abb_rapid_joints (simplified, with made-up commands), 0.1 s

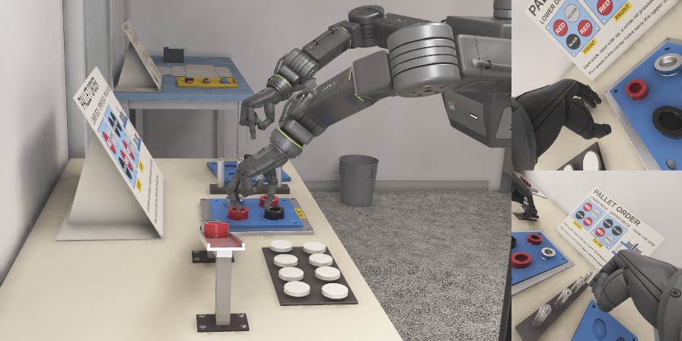R joints 108 70 -123 119 54 -28 56, 522 -221 127, 15 23 -96, 93 30 22, 0, tips 18 37 67, 14 40 105, 5 37 62, -8 34 56, -19 32 50. L joints 100 32 -119 106 49 -59 92, 556 98 68, 1 0 -100, -100 -1 -1, 40, tips 13 -13 105, 20 -66 105, 5 -66 105, -8 -34 55, -18 -33 50. Torso joints 723. Camera 706 1355 476, -12 -96 -26, -99 11 3
T_ROB_R: MoveAbsJ [108.5,69.6,-123.2,119.1,54.3,-28.0,55.6], v10, fine, tool0;
T_ROB_R: g_MoveTo 0.0;
T_ROB_R: Set_thumb [17.5,36.9,67.4];
T_ROB_R: Set_index [14.4,40.3,104.6];
T_ROB_R: Set_middle [4.8,36.8,62.0];
T_ROB_R: Set_ring [-8.4,33.6,55.7];
T_ROB_R: Set_little [-18.6,32.4,50.0];
T_ROB_L: MoveAbsJ [99.8,32.2,-118.8,106.0,49.4,-59.4,92.2], v10, fine, tool0;
T_ROB_L: g_MoveTo 40.3;
T_ROB_L: Set_thumb [12.7,-13.4,104.6];
T_ROB_L: Set_index [19.5,-66.0,105.3];
T_ROB_L: Set_middle [5.2,-66.4,105.2];
T_ROB_L: Set_ring [-8.1,-34.1,54.8];
T_ROB_L: Set_little [-17.6,-33.1,49.8];
Set_torso [723.5];

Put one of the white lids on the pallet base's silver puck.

T_ROB_R: MoveAbsJ [108.8,69.7,-123.2,119.1,54.9,-28.2,55.3], v20, fine, tool0;
T_ROB_R: Set_thumb [17.4,36.8,67.2];
T_ROB_R: Set_index [13.9,40.0,104.5];
T_ROB_R: Set_middle [4.8,36.8,61.9];
T_ROB_R: Set_ring [-8.5,33.6,55.6];
T_ROB_R: Set_little [-18.7,32.5,50.7];
T_ROB_L: MoveAbsJ [101.8,43.3,-122.7,114.7,45.5,-57.6,90.8], v500, fine, tool0;
T_ROB_L: g_MoveTo 48.1;
T_ROB_L: Set_thumb [12.7,-9.1,105.0];
T_ROB_L: Set_index [19.5,-69.5,105.5];
T_ROB_L: Set_middle [5.1,-70.1,105.1];
T_ROB_L: Set_ring [-8.1,-34.1,55.6];
T_ROB_L: Set_little [-17.4,-33.1,49.9];
Set_torso [721.4];
